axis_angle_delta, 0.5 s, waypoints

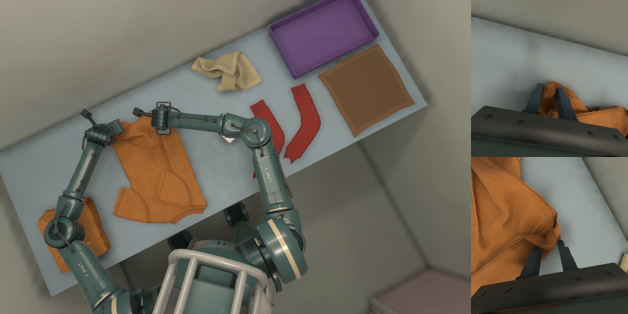R 593 -69 832, 28 1 -96, 86 -45 24, 33. L 654 127 816, 37 0 -93, 0 -100 0, 28. Base. Camera 207 -154 2061, 12 -6 -99, -45 -89 0

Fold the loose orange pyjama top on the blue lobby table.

right position: 0.0 0.0 0.0; rotation: 0.79 -0.48 -0.39 0.6; gripper: 2.3
left position: 0.0 0.1 -0.3; rotation: 0.97 -0.16 0.18 1.1; gripper: 1.3
base: 0.0 0.0 0.0
